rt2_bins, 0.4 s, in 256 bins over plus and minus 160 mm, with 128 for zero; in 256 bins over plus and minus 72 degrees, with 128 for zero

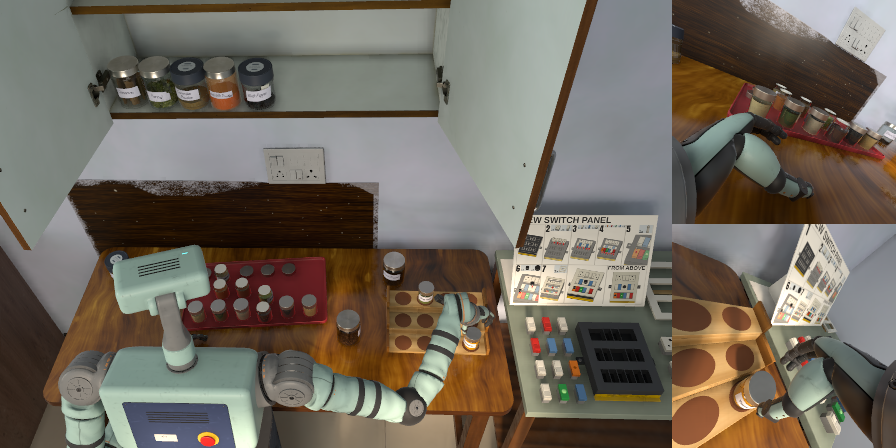R 384 -725 828, 0 1 -100, 49 -87 0, 58, tips 13 4 104, 18 75 105, 3 74 105. L 347 84 748, 24 -91 -34, -97 -26 0, 66, tips 13 0 104, 18 -78 106, 3 -78 105. Base. Camera -560 -408 2267, 68 5 -73, 4 -100 -4

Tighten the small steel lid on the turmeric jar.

0 127 128 132 127 128 107 71 128 128 128 128 128 128 128 128 128 128 128 128 128 128 128 47 128 128 128 128 128 128 128 128 128 128 128 128
